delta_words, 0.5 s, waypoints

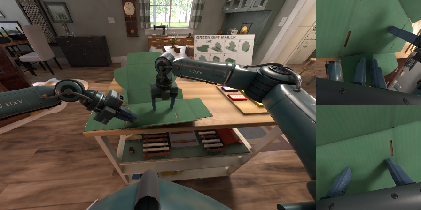R 25 334 388, 0 100 3, 99 0 16, 76. L -100 304 286, 72 69 12, 64 -72 27, 11. Base. Camera 1202, 0 64 77, 100 0 0

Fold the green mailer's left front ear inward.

R right 101 up 45 near 30 tipnear 5 cw 4 tipleft 21 close 67 L right 13 up 7 away 58 cw 7 tipleft 28 open 54 B500500500
